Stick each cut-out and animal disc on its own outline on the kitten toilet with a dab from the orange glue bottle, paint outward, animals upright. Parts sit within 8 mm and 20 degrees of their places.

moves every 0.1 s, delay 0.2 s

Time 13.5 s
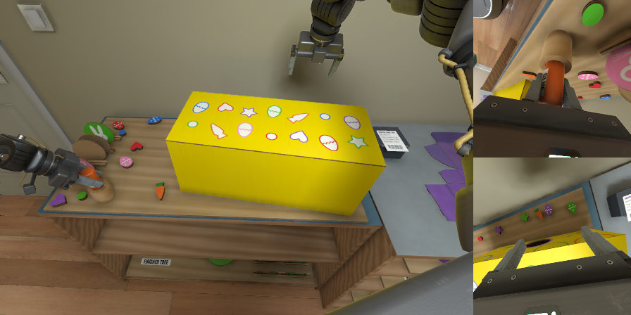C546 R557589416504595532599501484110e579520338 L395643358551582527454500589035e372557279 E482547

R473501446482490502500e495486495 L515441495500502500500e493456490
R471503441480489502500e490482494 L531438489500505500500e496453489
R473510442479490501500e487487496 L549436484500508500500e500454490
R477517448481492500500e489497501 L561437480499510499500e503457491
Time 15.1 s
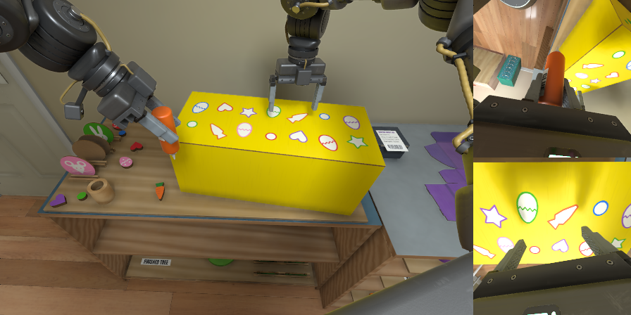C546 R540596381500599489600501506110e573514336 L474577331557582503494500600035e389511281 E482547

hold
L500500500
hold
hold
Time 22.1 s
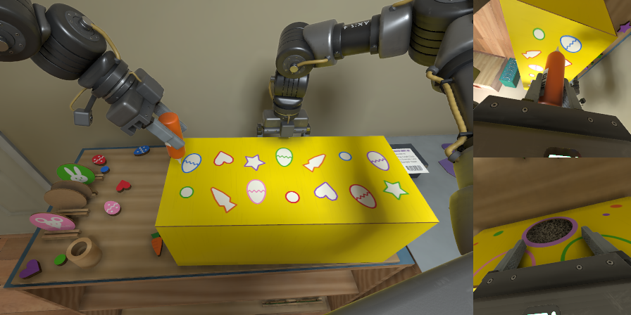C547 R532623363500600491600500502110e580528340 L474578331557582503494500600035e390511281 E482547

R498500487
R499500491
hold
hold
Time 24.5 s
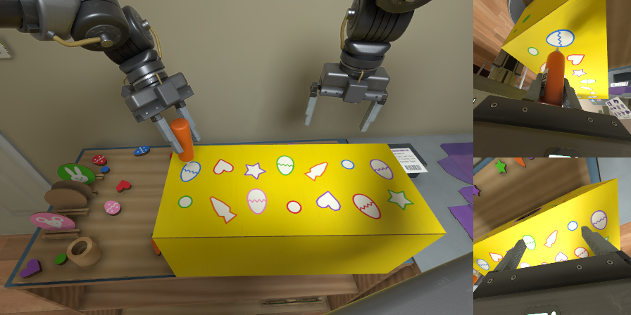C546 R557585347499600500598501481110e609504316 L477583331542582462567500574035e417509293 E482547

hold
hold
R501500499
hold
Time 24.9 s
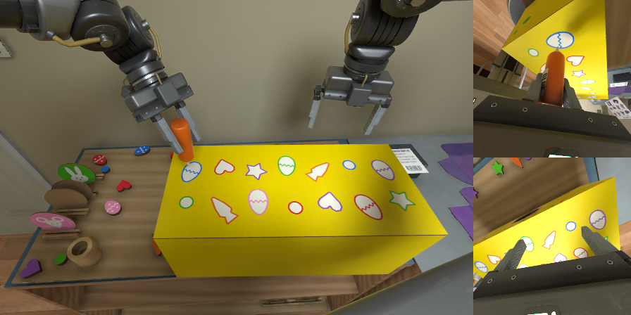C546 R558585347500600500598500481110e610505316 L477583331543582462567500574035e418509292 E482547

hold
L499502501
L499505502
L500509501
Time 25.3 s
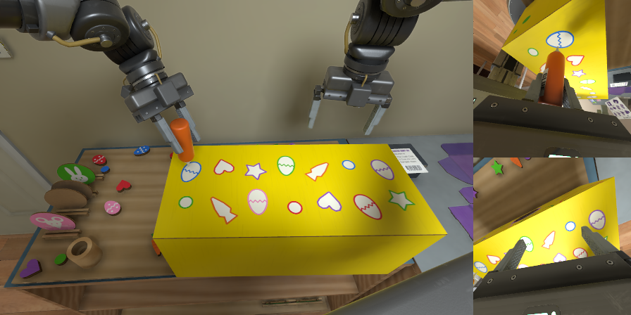C546 R558585347500600500598500481110e610505316 L477583331543582462567500574035e418509292 E482547

L501511501
L501509500
L500506500
hold
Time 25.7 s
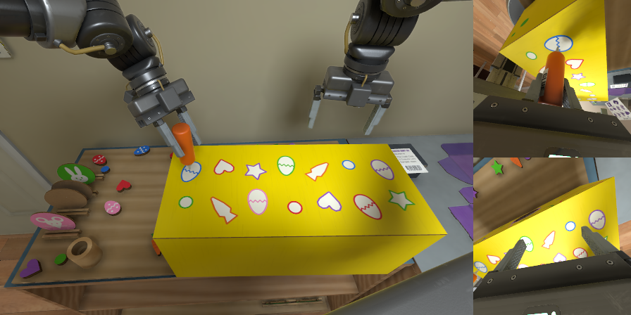C546 R558585347500600500598500481110e610505316 L477587331543582462567500574035e418511294 E482547

L499499499
L500493498
L500487494
L500484478
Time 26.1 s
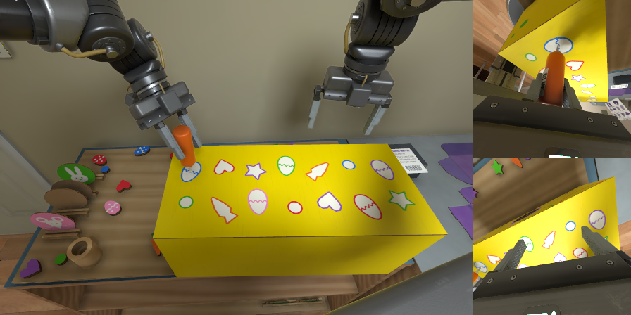C546 R558585347500600500598500481110e610505316 L477587331543582462567500574035e418511293 E482547

L500486461e473483482
L500498452e468489483
L500509455
L500514470
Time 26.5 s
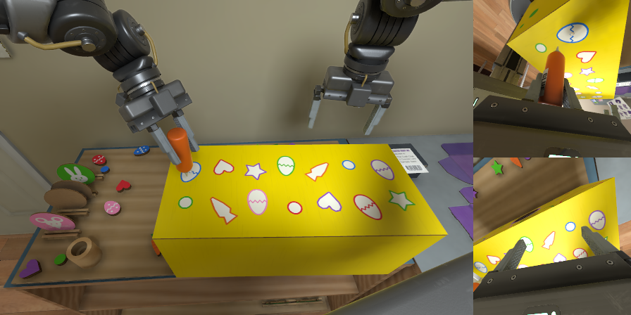C546 R558585347500600500598500481110e610505316 L477583318542582462567500574035e409506288 E482547

L500513487
L501508498
L501503500
L501494501
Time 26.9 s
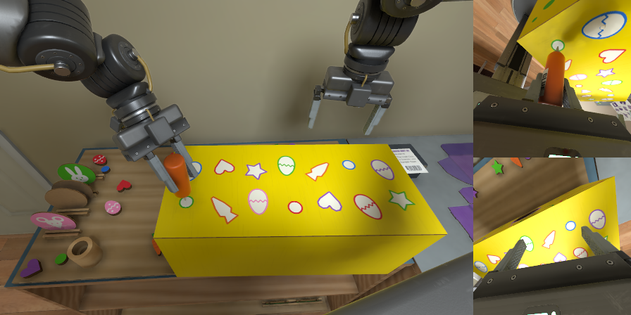C546 R558585347500600500598500481110e610505316 L477588310543582462567500574035e404508287 E482547

L502487503
L511484514
L521485527
L531491542
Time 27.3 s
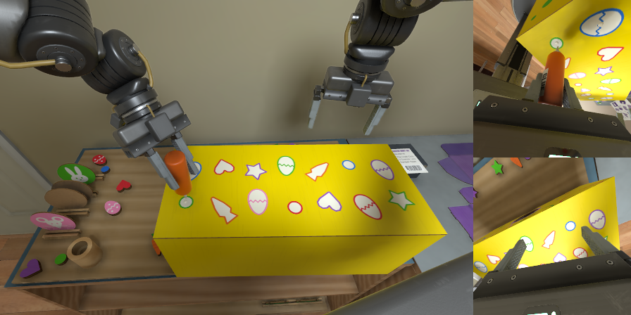C546 R558585347500600500598500481110e610505317 L479584313543582462567500574035e407507288 E482547

L536498549
L533508544
L526514534
L514516520
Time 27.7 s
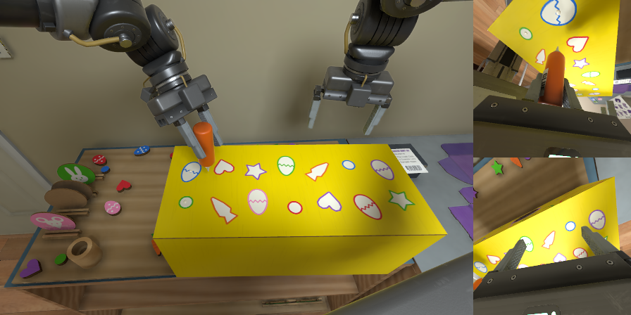C546 R557586347500600500598500481110e609505316 L492583330542582461567500574035e426510294 E482547

L505513508
L500507502
hold
L500496499
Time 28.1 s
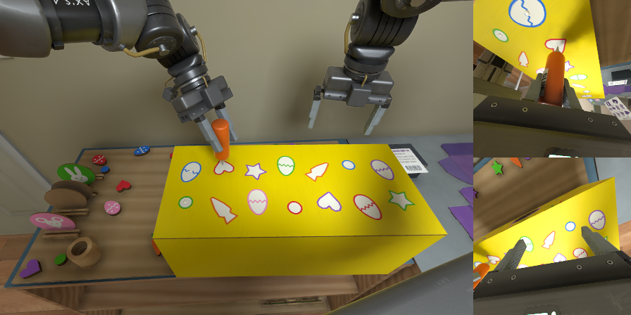C546 R558585347500600500598500481110e610505316 L496588336543582461567500574035e434516298 E482547

L500489497
L500477489
L499469477
L499475460
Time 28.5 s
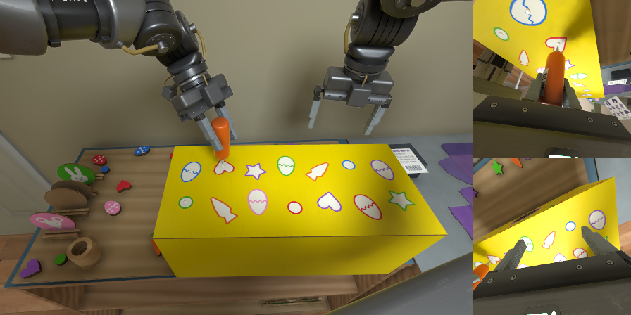C546 R557585347500600500598500481110e610505316 L496584334543582462567500574035e433513296 E482547

L500492447e462485486
L500514445e462500493
L500528453e470510499
L500527469
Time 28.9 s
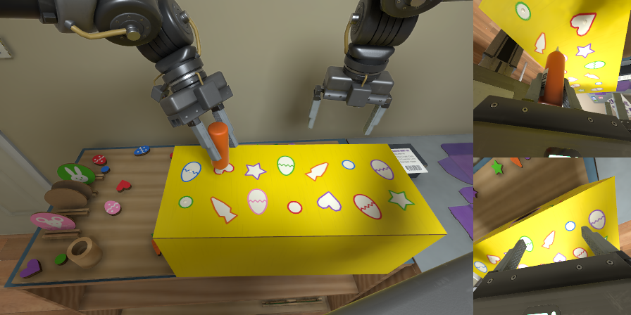C546 R558585347500600500598500481110e610505317 L496580316542582462567500574035e419507292 E482547

L500519484
L501508495
hold
hold
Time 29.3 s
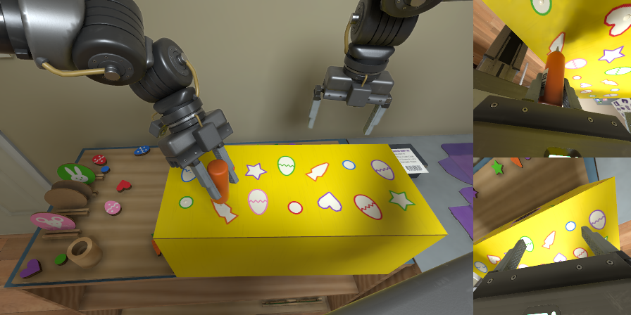C546 R558585347500600500598500481110e610505316 L496588307543582462567500574035e414511292 E482547

hold
L499500500
hold
L500499500
L499493499
L496486497
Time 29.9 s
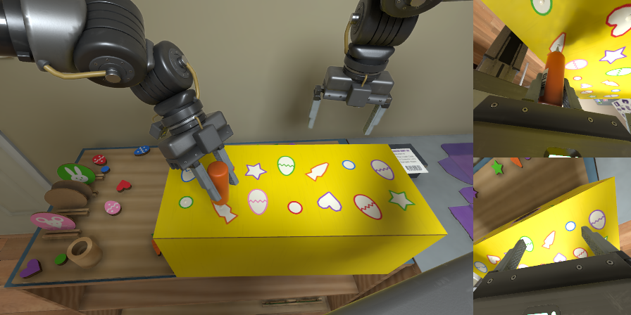C546 R558585347500600500598500481110e610505316 L496588307543582462567500574035e414511292 E482547

L485477491
L471473484
L456479476
L445490469e449490468
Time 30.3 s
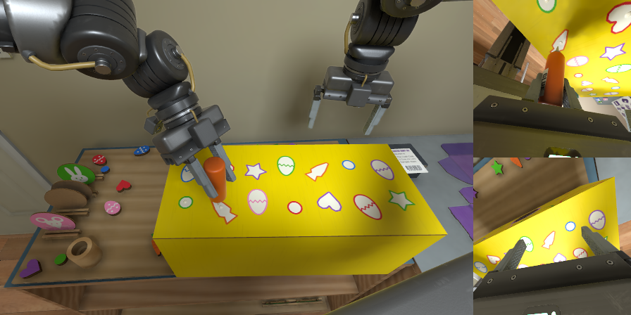C546 R557585347500600500598500481110e609505316 L492581304542582462567500574035e407506287 E482547

L439497466e446493463
L437500465e447495458
L439500465e450498456
L439500465e454499452
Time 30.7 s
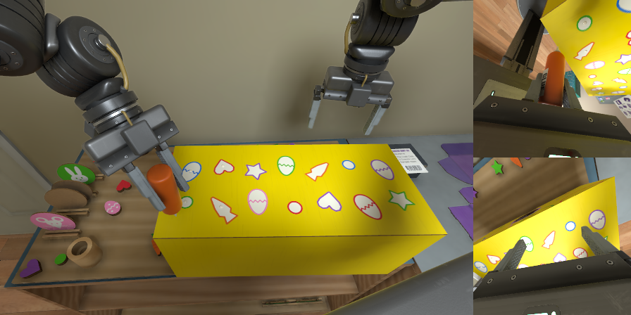C546 R558585347500600500598500481110e610505316 L470577293543582462567499575035e386503273 E482547

L439500465e458500449
L439500466e462501447
L441500467e468502448
L447501470e474504452
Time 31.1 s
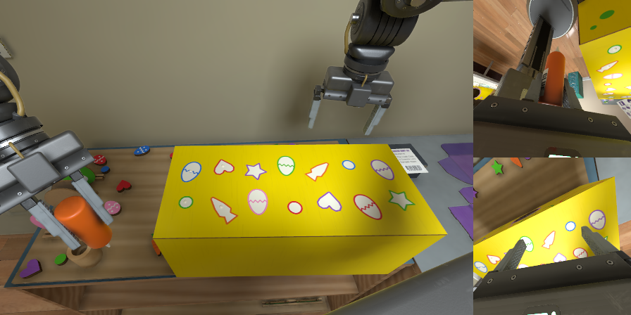C546 R558585347500600500598500481110e610505316 L446577279543582462567499575035e368503252 E482547

L462503478e484504468
L478505488e492503484
L491505496
hold
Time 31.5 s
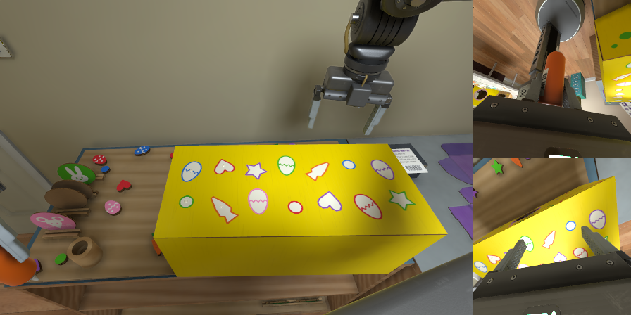C546 R558585347500600500598500481110e610505317 L427578268543582462567499575035e361505238 E482547

L500500500
hold
hold
hold
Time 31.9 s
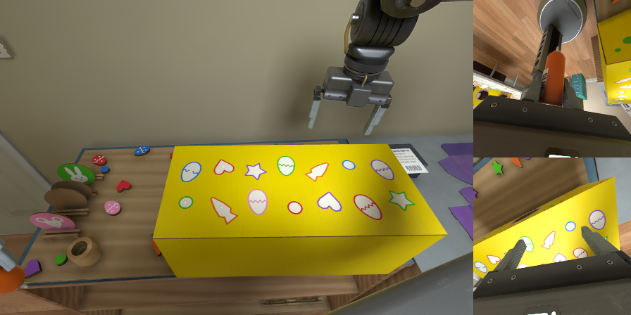C546 R558585347500600500598500481110e610505316 L425579267543582462567500574035e360506237 E482547

hold
B500500495
B500500487
B500500476
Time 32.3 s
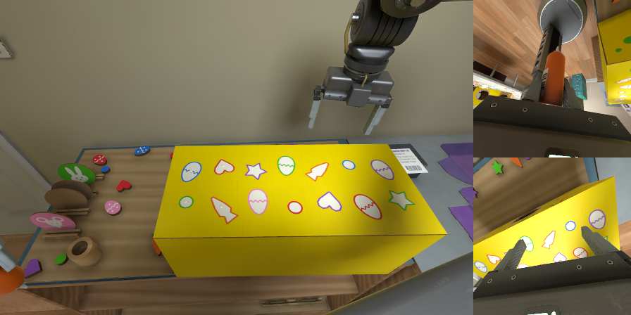C546 R558585347500600500598500481110e610505316 L425579267543582462567500574035e360505238 E482547

R502500500 B500500467
L502499501 B500500458
B500500449
R501500499 B500500441
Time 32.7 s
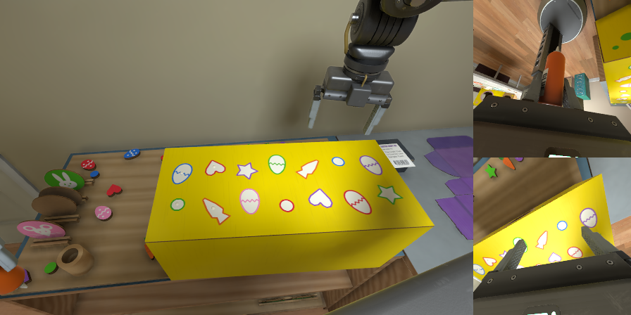C546 R558585347500600500598500481110e612505314 L426579267543582462567500574035e361505240 E482547

R501500499 B500500435
R501500499 B500500429
B500500424
B500500420
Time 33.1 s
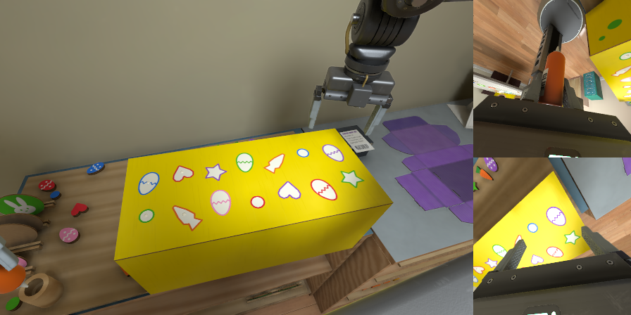C546 R558585347500600500598500481110e613505313 L426579268543582462567500574035e361505242 E482547

B500500417
L501500500 B500500416
R501500499 B500500414
B500500415
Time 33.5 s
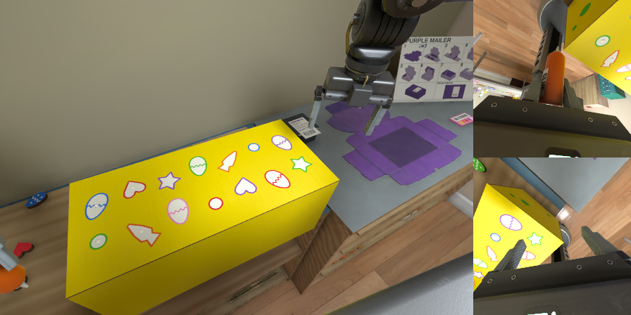C546 R558585347500600500598500481110e613505312 L426579268543582462567500574035e361505242 E482547

L500499500 B500500418
B500500420
B500500425
R499499500 B500500431
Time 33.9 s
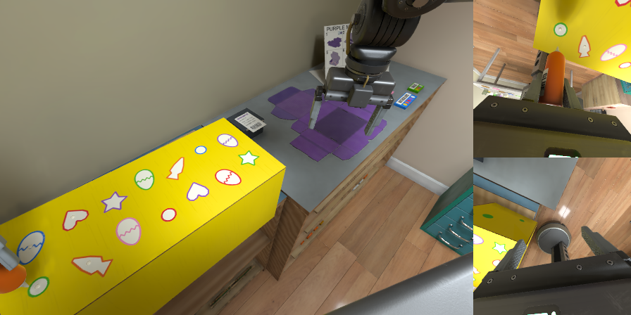C546 R558586347500600500598500481110e613505313 L426579268543582462567500574035e361505242 E482547

B500500436
B500500443
L500500499 B500500452
B500500460
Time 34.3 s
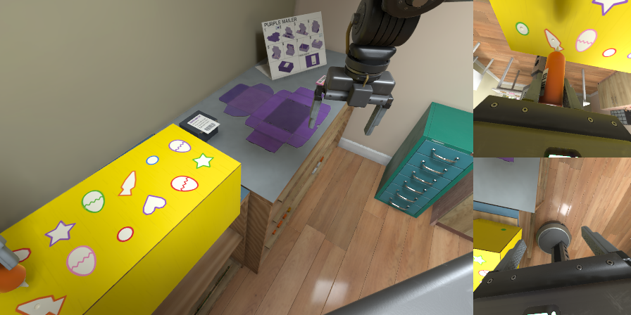C546 R558585347500600500598500481110e612505314 L426579268542582462567500574035e361505241 E482547

L499500499 B500500469
R498500500 B500500479
B500500488
L499500499
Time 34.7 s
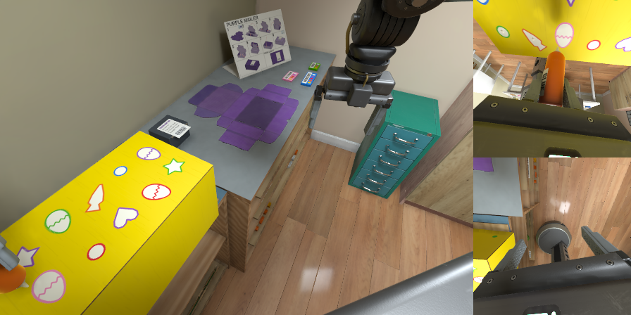C546 R558585347500600500598500481110e611505315 L426579268542582462567500574035e360505239 E482547

hold
hold
hold
hold
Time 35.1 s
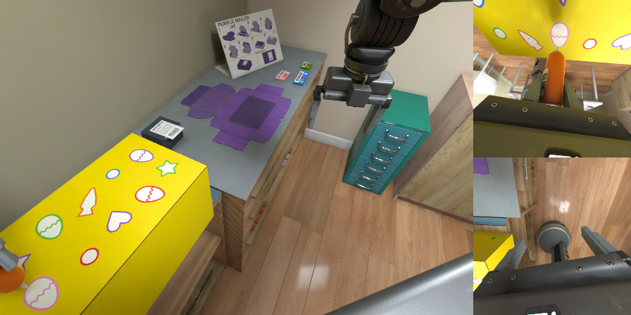C546 R558585347500600500598500481110e610505316 L426579267543582462567500574035e360506238 E482547

L500503500
L500507500
L500510500
L500510500
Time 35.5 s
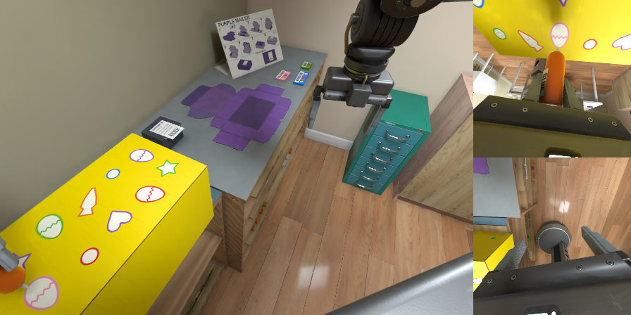C546 R558585347500600500598500481110e610505316 L425581268542582462567500574035e360506238 E482547

L500506500
hold
hold
L500501500
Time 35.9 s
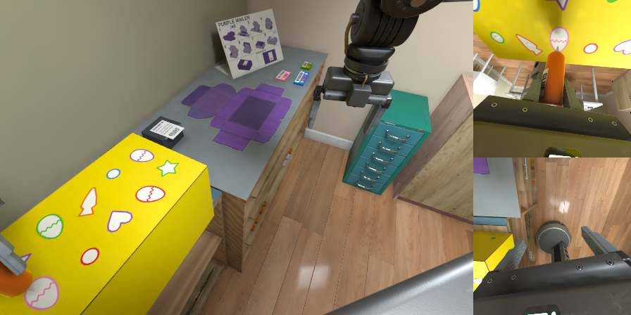C546 R558585347500600500598500481110e610505316 L426583268543582462567500574035e360508240 E482547

L500504500
L500508500
L500511500
L500509501
L500506501
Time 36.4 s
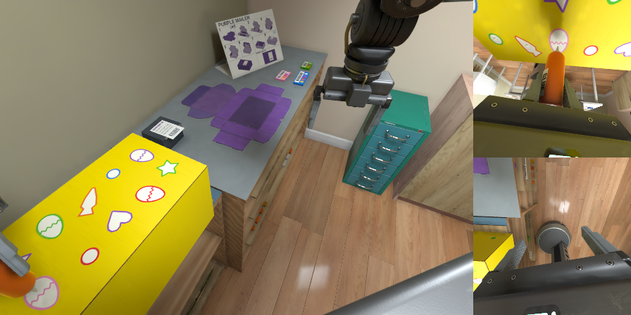C546 R558585347500600500598500481110e610505316 L426586268543582462567500574035e359509241 E482547

hold
L500499499
L499492500
L495486503
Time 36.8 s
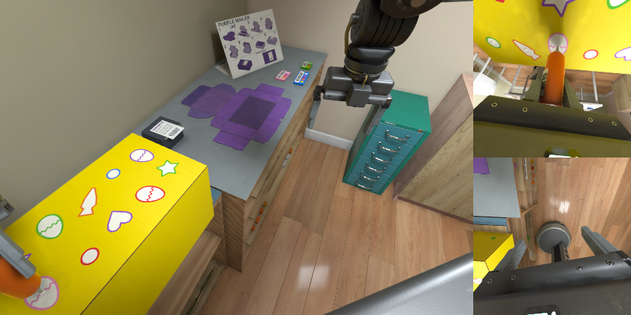C546 R558585347500600500598500481110e610505316 L426588268543582462567500574035e359510242 E482547

L481485511e500498496
L467488518
L460499522
L462510521
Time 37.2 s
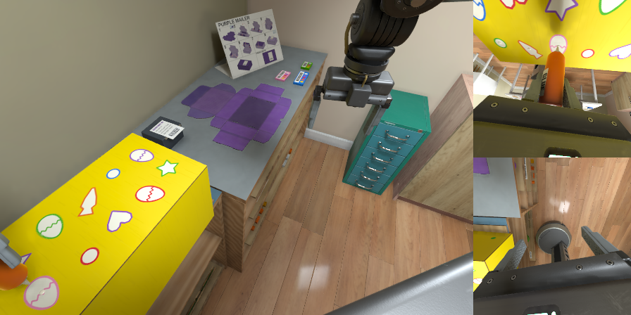C546 R558585347500600500598500481110e610505316 L418582272543582462567500574035e359508240 E482547

L475515514
L488514507
L497509501500500501500e497508505
L500502499
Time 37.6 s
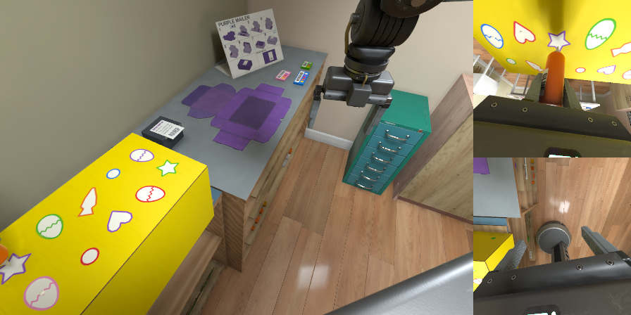C546 R558585347500600500598500481110e610505316 L408587278543582462567500574035e360509243 E482547

L501494500
L505488501e501498499
L518485503
L534485505
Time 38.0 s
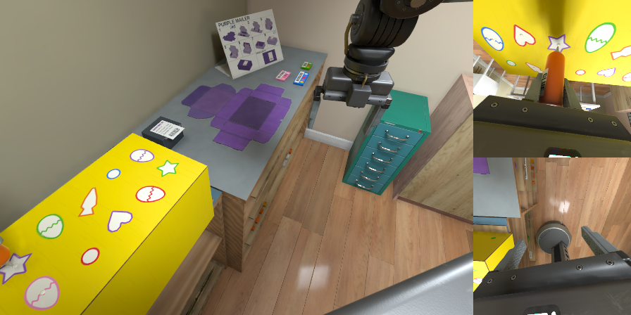C546 R558586347500600500598500481110e610505316 L408586278543582462567500574035e360510244 E482547

L551490507
L559498508
L556507508e512507530
L544514506e511508527
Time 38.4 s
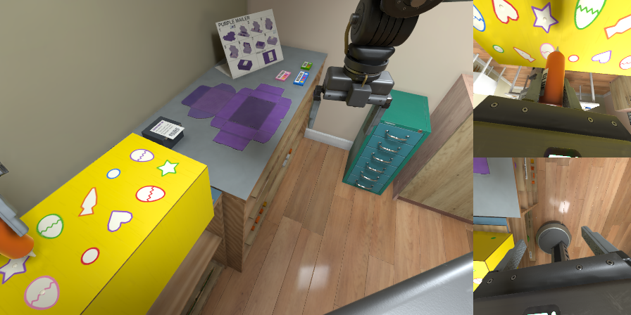C546 R558585347500600500598500481110e610505316 L426582281542582462567501574035e363511251 E482547

L526515503
L511513501
L502507500
hold
